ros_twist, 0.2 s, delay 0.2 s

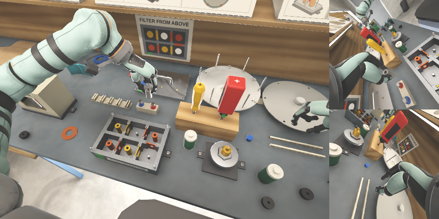R 457 -257 954, 0 0 -100, 46 89 0, 12, tips 12 22 105, 13 57 106, 6 36 62. L 443 180 996, 0 -2 -100, -14 99 -2, 4, tips 13 -28 105, 13 -53 105, 6 -38 53. Base. Head 17 46. Camera 140 23 1349, 56 20 -80, 28 -96 -4

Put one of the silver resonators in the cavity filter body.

right_twist: {linear: {x: 0.000, y: 0.000, z: 0.000}, angular: {x: 0.00, y: 0.00, z: 0.00}}
right_gripper: {position: 0.012}
right_thumb: {thumb_x: 0.000, thumb_y: 0.000, thumb_z: 0.000}
right_index: {index_x: 0.000, index_y: 0.000, index_z: 0.000}
right_middle: {middle_x: 0.000, middle_y: 0.000, middle_z: 0.000}
left_twist: {linear: {x: -0.130, y: -0.041, z: -0.010}, angular: {x: 0.27, y: 0.02, z: -0.67}}
left_gripper: {position: 0.001}
left_thumb: {thumb_x: 0.000, thumb_y: 0.000, thumb_z: 0.000}
left_index: {index_x: 0.000, index_y: 0.000, index_z: 0.000}
left_middle: {middle_x: 0.000, middle_y: 0.000, middle_z: 0.000}
cmd_vel: {linear: {x: 0.000, y: 0.000}, angular: {z: 0.00}}
head: {pan: 0.00, tilt: 0.00}
